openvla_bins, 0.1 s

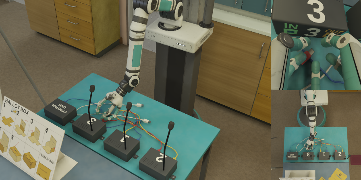R -180 134 1796, -64 76 9, -24 -31 92, 41, tips 0 -29 147, 27 -9 147, 16 23 146, -17 23 147, -26 -9 147. Base. Camera 2053, -1 -78 -63

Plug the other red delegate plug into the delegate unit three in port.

130 128 129 128 128 128 66 128 128 128 128 128 128 128 128 128 128 128 128 128 128 128 128 128 128
